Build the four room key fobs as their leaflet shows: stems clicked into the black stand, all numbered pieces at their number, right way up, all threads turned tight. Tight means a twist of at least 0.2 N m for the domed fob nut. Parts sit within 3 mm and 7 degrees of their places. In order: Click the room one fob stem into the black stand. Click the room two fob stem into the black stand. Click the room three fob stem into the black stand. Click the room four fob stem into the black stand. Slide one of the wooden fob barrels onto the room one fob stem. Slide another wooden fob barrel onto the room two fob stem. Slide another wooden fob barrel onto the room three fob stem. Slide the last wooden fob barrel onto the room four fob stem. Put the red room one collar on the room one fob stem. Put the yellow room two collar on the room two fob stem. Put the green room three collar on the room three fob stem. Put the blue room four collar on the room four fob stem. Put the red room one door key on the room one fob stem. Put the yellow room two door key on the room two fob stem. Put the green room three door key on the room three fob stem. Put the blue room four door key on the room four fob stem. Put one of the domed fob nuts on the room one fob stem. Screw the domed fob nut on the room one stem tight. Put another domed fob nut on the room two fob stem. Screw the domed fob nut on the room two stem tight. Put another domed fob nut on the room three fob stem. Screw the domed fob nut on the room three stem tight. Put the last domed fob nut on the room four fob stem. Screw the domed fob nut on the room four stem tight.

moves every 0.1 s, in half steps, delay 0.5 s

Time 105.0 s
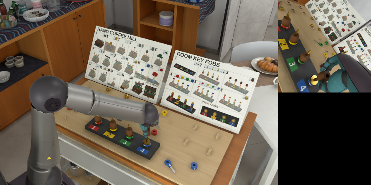C539 R505715449504600501503499600022t515528624i524564625m507565626r490543556l478541551e441615387

R498532498
R498536498
R498536498
R498534498
R498528498
R498522498
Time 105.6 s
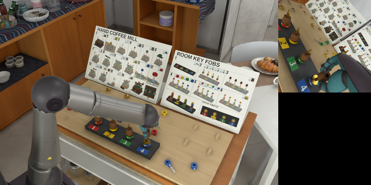C539 R505718449504600501503499600022t515528624i524564625m506565626r490543556l478541551e442616387

hold
R498506498
hold
hold
Rt500506498i500498499m500495498
